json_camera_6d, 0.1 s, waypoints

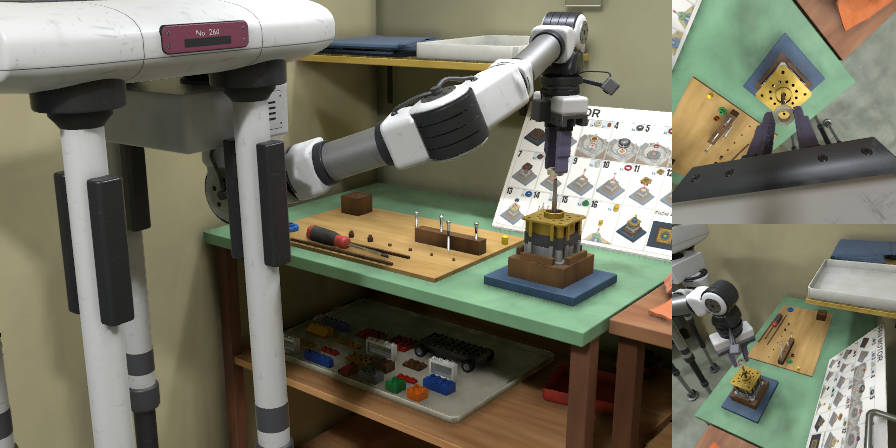R 381 -103 1488, 1 96 26, 23 25 -94, 27. Base. Camera 1309, -2 -96 -27
{"arm": {"position": [0.381, -0.103, 1.488], "rotation": [0.974, -0.072, 0.216, 0.228, 0.254, -0.940], "gripper": 0.027}, "base": [0.000, 0.000, 0.000]}

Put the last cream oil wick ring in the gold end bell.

{"arm": {"position": [0.381, -0.097, 1.491], "rotation": [0.974, -0.072, 0.216, 0.227, 0.254, -0.940], "gripper": 0.025}, "base": [0.000, 0.001, 0.001]}
